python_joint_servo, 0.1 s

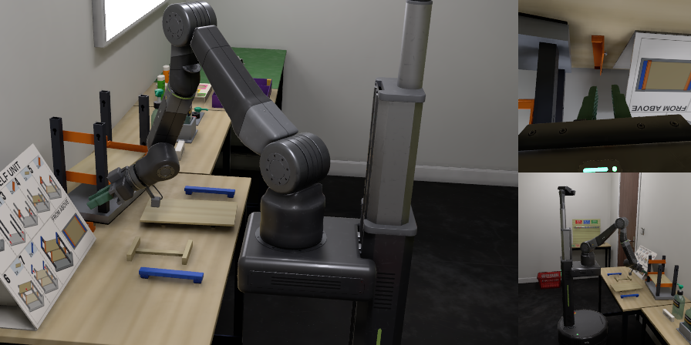R joints 39 60 92 117 41 23, 597 -223 874, 85 8 -53, -14 99 -8, 20. Torso joints 525. Base. Camera 36 1462 1669, 7 -92 -37, -100 -8 3
arm.servo_j([0.672, 1.053, 1.605, 2.043, 0.720, 0.407])
arm.gripper.move(0.020)
torso.move(0.525)
base.move(0.000, 0.000, 0.000)

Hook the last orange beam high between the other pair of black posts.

arm.servo_j([0.669, 1.091, 1.608, 2.141, 0.718, 0.425])
